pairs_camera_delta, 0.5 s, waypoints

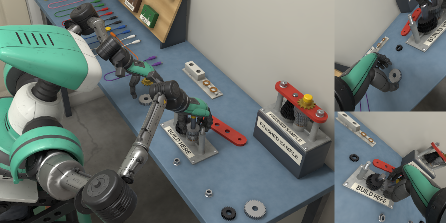R 77 44 1329, 1 73 68, 86 -35 37, 36, tips 15 20 124, 21 71 126, 3 71 126, -12 65 122, -28 67 110. L -73 -63 1495, 2 74 67, -97 18 -16, 62, tips 15 -8 125, 21 -86 126, 4 -86 126, -12 -86 122, -28 -88 109. Base. Camera 1001, 1 -74 -67

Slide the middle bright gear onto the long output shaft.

R: position x=+0 y=+5 z=+5 grip=-14 thumb thumb_x=+0 thumb_y=-1 thumb_z=+0 index index_x=+0 index_y=-1 index_z=+0 middle middle_x=+0 middle_y=-1 middle_z=+0 ring ring_x=+0 ring_y=+0 ring_z=+0 little little_x=+0 little_y=+0 little_z=+0 | L: position x=+0 y=+0 z=+0 grip=+1 thumb thumb_x=+0 thumb_y=+0 thumb_z=+0 index index_x=+0 index_y=+0 index_z=+0 middle middle_x=+0 middle_y=+0 middle_z=+0 ring ring_x=+0 ring_y=+0 ring_z=+0 little little_x=+0 little_y=+0 little_z=+0 | base forward=+0 left=+0 turn_left=+0.0
